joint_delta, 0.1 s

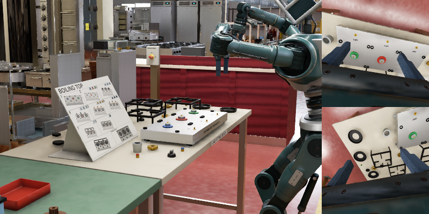R joints 131 56 -102 100 -71 100 -135, 443 -282 1226, 19 -1 -98, 1 100 -1, 110. L joints 101 25 -82 102 -78 100 -102, 412 58 1113, 0 0 -100, 0 100 0, 110. Torso joints 431. Base. Camera -261 2240 1362, 41 -89 -18, -91 -42 0

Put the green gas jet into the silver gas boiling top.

R499498499497500500498500 L499499499497500500498500 B555502502
